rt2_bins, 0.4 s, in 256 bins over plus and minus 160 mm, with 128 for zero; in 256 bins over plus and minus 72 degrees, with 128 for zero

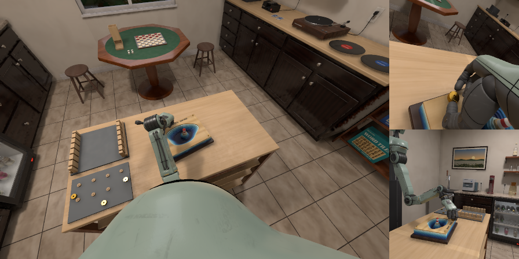R 674 93 65, 9 8 -99, 90 -43 5, 16, tips 22 32 128, 23 81 130, 8 53 89, -13 48 79. Base. Camera 103 -11 796, 59 -9 -80, -15 -99 0

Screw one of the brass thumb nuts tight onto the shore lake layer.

0 129 127 128 118 133 180 220 128 128 128 128 128 128 128 128 128 128 128 128 128 128 128
